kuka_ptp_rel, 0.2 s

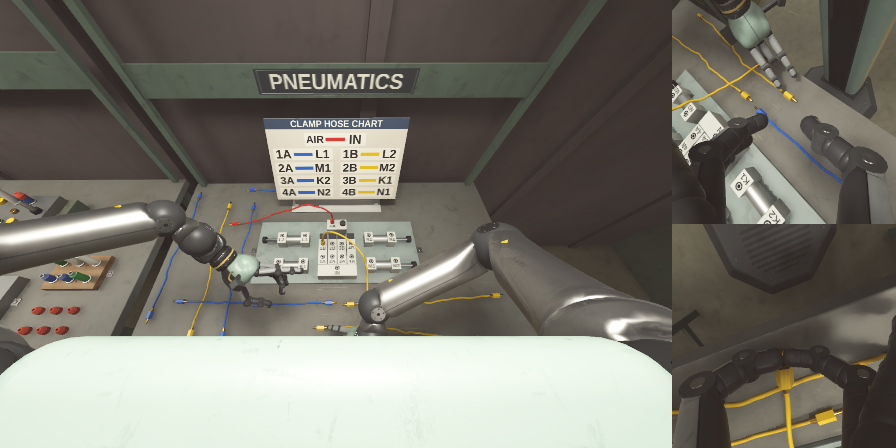R joints 53 20 -122 115 -55 -52 104, 184 -64 16, 2 7 -100, 27 96 7, 0, tips 0 -10 128, 23 95 136, 0 7 130, -23 96 135. L joints 71 68 -103 121 -51 22 80, 284 167 214, -36 -63 -69, -60 72 -35, 30, tips 0 25 145, 23 -102 129, 0 -23 147, -23 -38 146. Torso joints 926. Base. Head 0 57. Camera 124 2 819, 54 0 -84, 0 -100 0

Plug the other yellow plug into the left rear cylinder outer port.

R: PTP_REL {A1 1.85, A2 -1.62, A3 1.12, A4 3.31, A5 -4.73, A6 -0.99, A7 1.29}
R: SET_thumb({thumb_x 0.0, thumb_y 1.1, thumb_z -0.5})
R: SET_index({index_x 0.0, index_y -2.0, index_z 1.3})
R: SET_middle({middle_x 0.0, middle_y -1.5, middle_z -1.4})
R: SET_ring({ring_x 0.0, ring_y -2.0, ring_z 1.3})
L: PTP_REL {A1 0.01, A2 0.02, A3 -0.01, A4 -0.04, A5 -0.01, A6 0.05, A7 -0.06}
L: GRIP(29.8)
